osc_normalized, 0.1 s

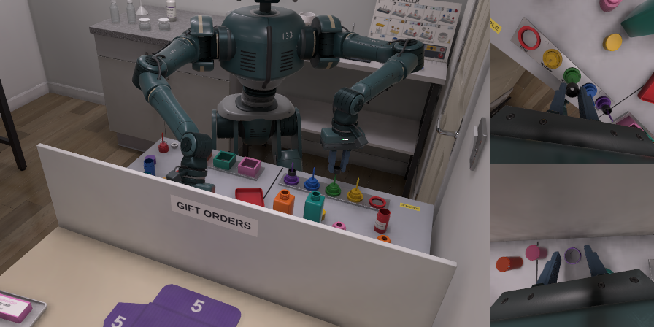R 696 -279 67, 49 -17 -86, -33 -94 0, 45. L 499 155 97, 0 0 -100, 1 -100 0, 23. Base. Camera 1495 -242 795, -82 11 -56, 11 99 3

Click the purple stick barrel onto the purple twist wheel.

[-0.001, 0.000, -0.043, 0.000, 0.000, 0.000, 0.17, -0.001, -0.001, -0.031, 0.000, 0.000, 0.000, 0.73, 0.000, 0.000, 0.000]
